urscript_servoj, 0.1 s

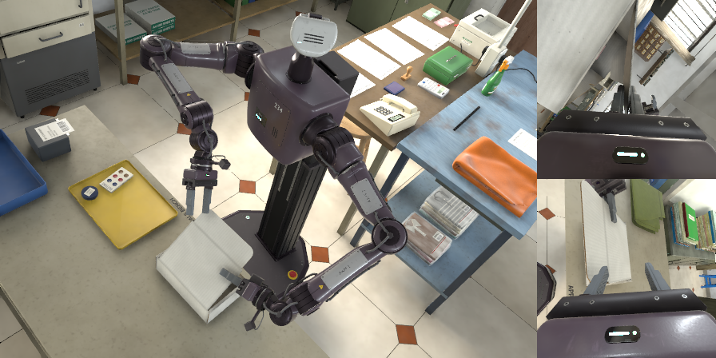R joints 94 27 -94 118 -46 -22 -116, 447 113 245, 39 60 -70, 82 12 57, 66. L joints 2 77 -36 91 -11 62 -12, 447 286 137, 32 -94 -12, 55 8 83, 8. Torso joints 729. Base. Camera 930 785 1364, -50 -45 -74, -79 58 18
servoj([1.6402, 0.4794, -1.6456, 2.0671, -0.8035, -0.3896, -2.0169]) # right
rq_move(102) # right
servoj([0.0304, 1.3497, -0.6205, 1.5869, -0.1880, 1.0814, -0.2148]) # left
rq_move(236) # left
set_torso([0.729])
set_base([0.000, 0.000, 0.0000])

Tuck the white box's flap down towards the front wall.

servoj([1.6512, 0.2832, -1.6527, 1.9648, -0.8284, -0.4449, -1.9301]) # right
servoj([0.0312, 1.3468, -0.6213, 1.5834, -0.1877, 1.0840, -0.2181]) # left
rq_move(254) # left
set_base([0.000, 0.000, 0.0001])
